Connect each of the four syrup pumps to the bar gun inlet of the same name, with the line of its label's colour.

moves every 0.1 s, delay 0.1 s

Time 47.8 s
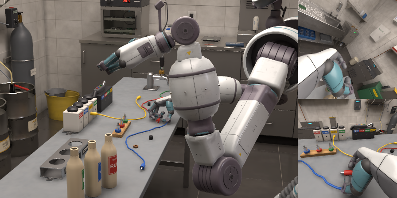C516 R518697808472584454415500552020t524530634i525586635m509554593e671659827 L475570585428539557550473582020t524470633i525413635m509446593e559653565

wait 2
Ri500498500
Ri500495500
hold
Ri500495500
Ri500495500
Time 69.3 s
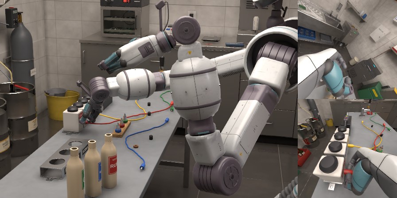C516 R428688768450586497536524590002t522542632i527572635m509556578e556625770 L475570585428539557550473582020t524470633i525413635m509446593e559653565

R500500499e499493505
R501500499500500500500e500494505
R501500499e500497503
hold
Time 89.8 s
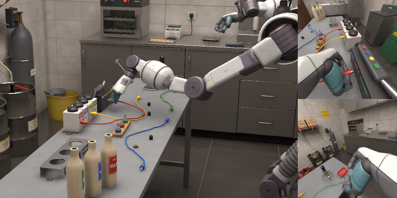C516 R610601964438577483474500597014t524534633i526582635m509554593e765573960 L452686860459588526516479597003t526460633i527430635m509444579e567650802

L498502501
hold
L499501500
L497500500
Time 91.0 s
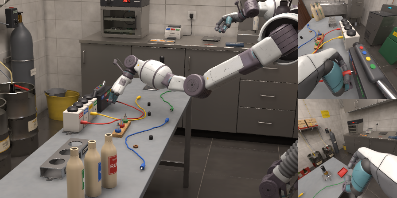C516 R610601964438577483474500597014t524534633i526582635m509554593e765573960 L450687861460588526517479596003t525460633i527429635m509444579e566647804

L494500501t505471484i506525484
L493500502
L492500503
L492500503500498500500
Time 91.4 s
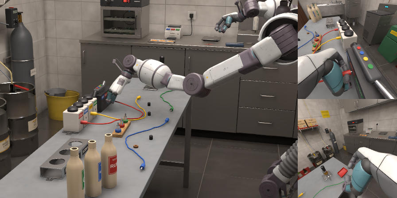C516 R610601964438577484474500597014t524534633i526582635m509554593e765573960 L448687861462589526519480596002t525459633i527429635m509444579e565645804

L491500504500497500500
L490501504500498500500t504473485i506526483
L491501504
hold
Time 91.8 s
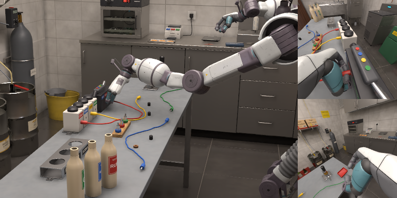C516 R610601964438577484474500597014t524534633i526582635m509554593e765573960 L447686861461588525516479597002t523459633i527429635m509444579e564642807

hold
hold
L496501502
L498500502
L500500501500500500500
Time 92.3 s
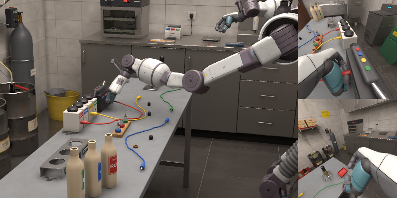C516 R610601964438577484474500597014t524534633i526582635m509554593e765573960 L447686861460588525515479597002t523459633i527429635m509444579e564643806

L502500501
hold
hold
L501499501
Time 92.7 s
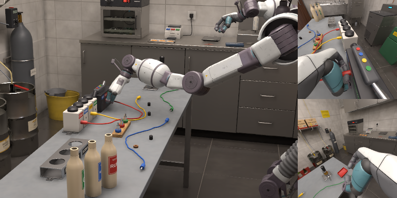C516 R610601964438577483474500597014t524534633i526582635m509554593e765573960 L447686861460588525515479597002t524459633i527429635m509444579e565644806

hold
Lt503478489i504520488
Lt501492497i502508497
Lt500501500i500501500
Li499500500
Lt500501499i500500499
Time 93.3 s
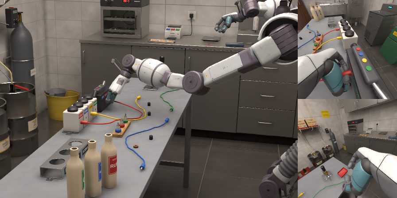C516 R610601964438577483474500597014t524534633i526582635m509554593e765573960 L447686861460588525515479597005t524461634i527428636m509444579e565644806

Li500500499
Lt500502499i500498499
Lt500506500i499492499m500501504
Lt500508500i498489499m500500507
L500500500t500504501m500500507
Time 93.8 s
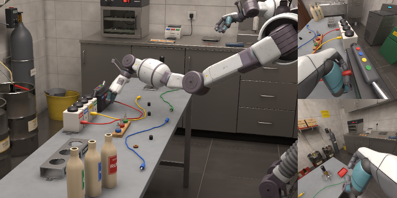C516 R610601964438577483474500597014t524534633i526582635m509554593e765573960 L447686862460588525515479597014t524467633i526420635m509445583e565644806

L500499499t500500501i499497500m500500507
L501491498t500497500m500501506
L503481496i500502501m500501505
L507472495m500501503e497503490
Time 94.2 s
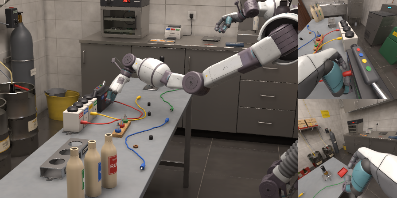C516 R610601964438577483474500597014t524534633i526582635m509554593e765573960 L448682861460588525516479597014t524466633i526417635m509445591e565644805

L512469492500501500500i500501500m500500502e498507485
L517476488500507501500
L521486483500514501500
L526496477500517502500
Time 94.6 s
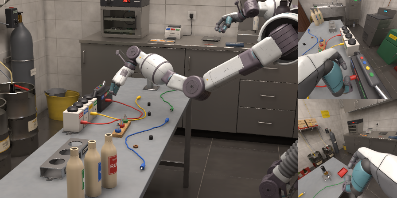C516 R610601964438577483474500597014t524534633i526582635m509554593e765573960 L455672856462588529525480595013t524465633i526418635m509446593e566652795

L529497473500519503500
L534500470500519503500e518535440
L536499468500519503500e518530438
L533500471500520502500e518524442
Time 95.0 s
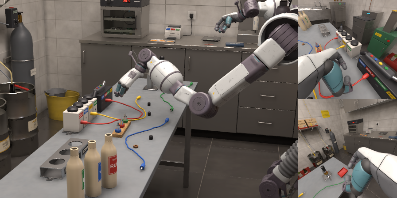C516 R610601964438577483474500597014t524534633i526582635m509554593e765573960 L469671845466586538550483585013t524465633i526418635m509446593e574667771

L528501475500520502500e517518447
L525501477501520502500e516512448
L525501477501520502500e517510447
L527500475501519503500e519507446
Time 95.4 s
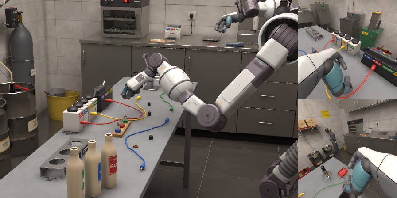C516 R610601964438577483474500597014t524534633i526582635m509554593e765573960 L481671835475585547573485567013t524465633i526418635m509446593e581673749

L529501474500519503500e520504445
L529501474500520503500e521500444
L528502475501520502500e521497444
L526502476501519502500e520493446
